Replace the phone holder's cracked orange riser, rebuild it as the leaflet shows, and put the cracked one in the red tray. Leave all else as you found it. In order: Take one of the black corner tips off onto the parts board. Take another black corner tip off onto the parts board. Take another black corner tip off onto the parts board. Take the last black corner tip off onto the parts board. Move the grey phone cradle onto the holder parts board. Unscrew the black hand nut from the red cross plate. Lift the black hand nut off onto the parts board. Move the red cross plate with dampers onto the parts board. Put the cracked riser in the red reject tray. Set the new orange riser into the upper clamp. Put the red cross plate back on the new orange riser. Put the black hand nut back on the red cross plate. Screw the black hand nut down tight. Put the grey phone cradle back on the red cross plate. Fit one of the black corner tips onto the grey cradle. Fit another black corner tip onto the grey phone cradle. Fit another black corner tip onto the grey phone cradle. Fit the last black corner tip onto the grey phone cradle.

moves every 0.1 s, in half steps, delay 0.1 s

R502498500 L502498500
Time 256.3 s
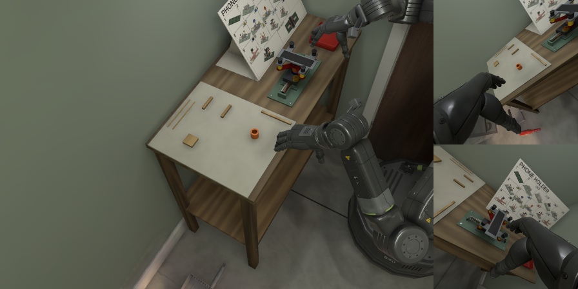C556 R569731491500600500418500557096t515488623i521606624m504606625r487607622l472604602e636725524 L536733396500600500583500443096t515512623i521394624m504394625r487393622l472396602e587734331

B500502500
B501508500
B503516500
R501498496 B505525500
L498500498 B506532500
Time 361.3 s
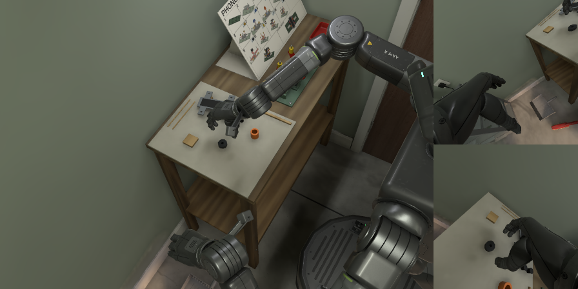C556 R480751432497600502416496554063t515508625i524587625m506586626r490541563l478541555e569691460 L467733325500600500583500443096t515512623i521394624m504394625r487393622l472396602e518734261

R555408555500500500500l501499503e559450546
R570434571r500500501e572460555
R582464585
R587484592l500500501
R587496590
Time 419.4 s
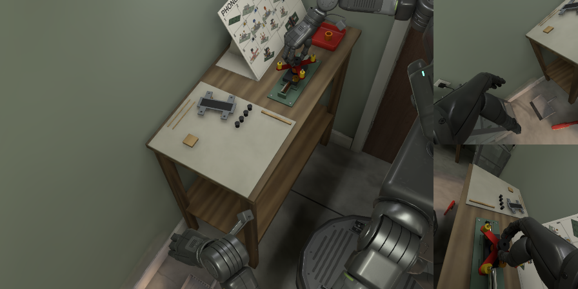C556 R544749499497600498409497458025t514527624i523568625m506567624r490540565l479539558e640702491 L467733325500600500583500444096t515512623i521394624m504394625r487393622l472396602e518734260

R501496496502588502500t502510498i499494499m500495499r500500497l501501497
R499496496500586502500t503512497i499493498
R498496498500586502500t503513497m500494498r500500497l500500498
R498498498500592500500t503515496i499491498m500492498l500500498
R498498498502598500500r499501497l500500498
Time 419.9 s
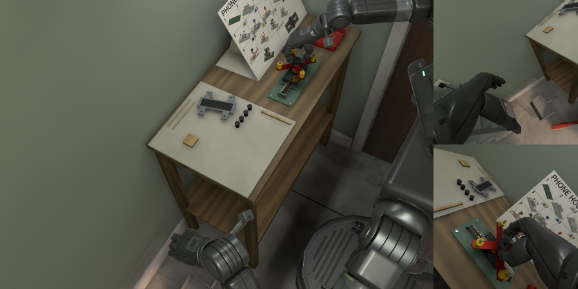C556 R545749499497600501404497528023t514528624i523567625m506566625r491540560l479540554e648700490 L467733325500600500583500444096t515512623i521394624m504394625r487393622l472396602e518734260

R498496498502606500500l500501498
R498498500500618500500
R498498500500628500500e385488503
R498498500500634498500t504516496r500501499l500501499
R498498500502632498500e367488485
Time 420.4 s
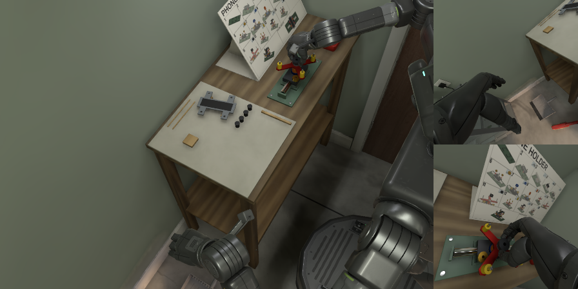C556 R544749499498600502464497593023t513528624i523566625m506565625r490541557l479540552e632698491 L467733325500600500583500444096t515512623i521394624m504394625r487393622l472396602e518734260

R498498500501632496500e372470474
R500500500501632496500r500502499e378442460
R502500500501632496500e384428449
R502498502500620498500e406440450
R502496502500594498500e429458457
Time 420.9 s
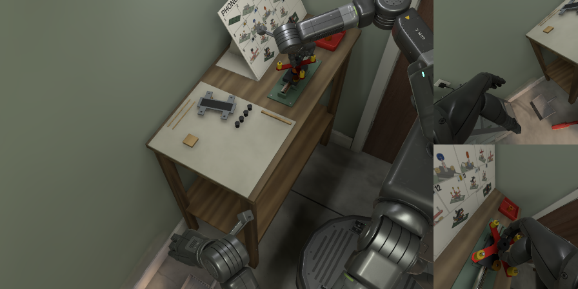C556 R544749499502600502566497575023t513528624i523566625m506565625r490543556l478541551e603689485 L467733325500600500583500444096t515512623i521394624m504394625r487393622l472396602e518734260

R502496502500560500500e457478472
R502496502500528500500
hold
R504498501
hold
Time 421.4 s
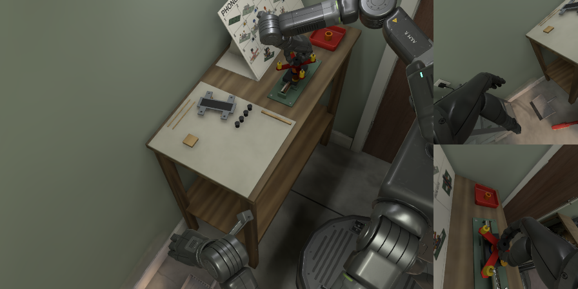C556 R544749499503600501593496537023t513528624i523566625m506565625r490543556l478541551e593683479 L467733325500600500583500444096t515512623i521394624m504394625r487393622l472396602e518734260

Rt504513497i499493498m500495498
Rt501505499i500497499m500498499
R502498500500498500500t500499500i500501500m500501500
R502498500500482500500t500499500i500501500m500501500
R502498500500460500500t500498500i500502500m500502500
R504498502500424500500t500498500i500502500m500502500e545474514
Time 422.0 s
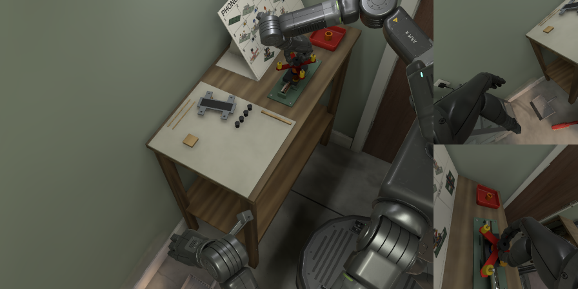C556 R544749499504600502590496544027t513526624i523568625m506567625r490543556l478541551e594683479 L466733325500600500583500444096t515512623i521394624m504394625r487393622l472396602e518734260

R504498501500392500500t500495500i500505500m500505500r500499501l500500501
R504496501500374500500t501495500m500506500r500498504l500499503e588468525
R504500499500370500500l501497504
R502498498500370500500t501498500r500499506l501498505e620512536
R502498498498370500500r500499505
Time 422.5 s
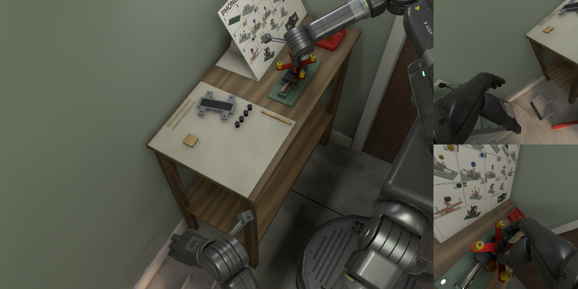C556 R544749499501600504518496598038t514520624i523573626m506574625r490541560l479539554e610677484 L467733325500600500582500443096t515512623i521394624m504394625r487393622l472396602e518734261

R502498500498372502500r500499504e637554530
R504498501500376502500r500500502l500500502
R504498502500388502500r500500502
R504498502500402502500l500500502
R502498502500414502500
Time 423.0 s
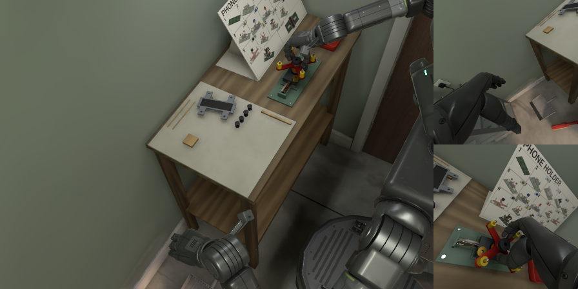C556 R544749498499600503426497567039t514520624i523573626m506574625r490540565l479539558e639687489 L467733325500600500582500443096t515512623i521394624m504394625r487393622l472396602e518734261

R502500502498418502500
R499498504498420502500
R499498504498422502500
R499498504500422502500e491536507 Le498500500
R502498502500418500500e475548509
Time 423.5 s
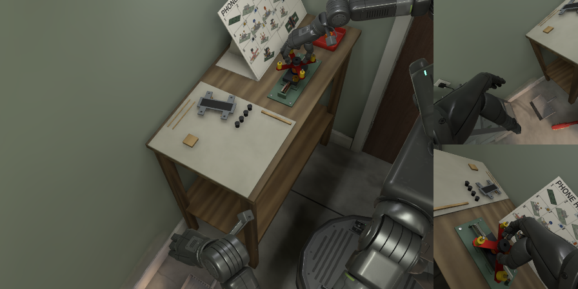C556 R544749499497600500400497505039t514520624i523573626m506574625r490540566l478539559e647692489 L467733325500600500583500444096t515512623i521394624m504394625r487393622l472396602e518734260

R502500500500412500500e458558511
R500498500500414502500
R500500498500426502500e447532505
R500498500500448502500
R502500498500474500500
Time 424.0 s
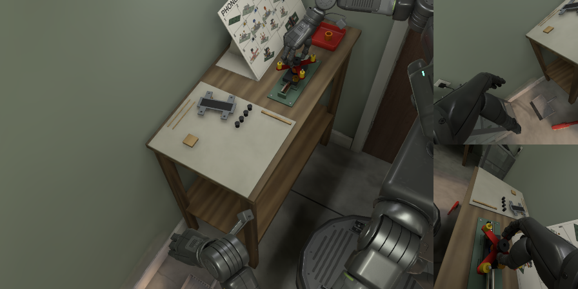C556 R544749499496600498418496443039t514520624i523573626m506574625r490540566l478539559e637702491 L467733325500600500583500444096t515512623i521394624m504394625r487393622l472396602e518734260

R502498500
hold
R502498500
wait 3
R504500501
hold
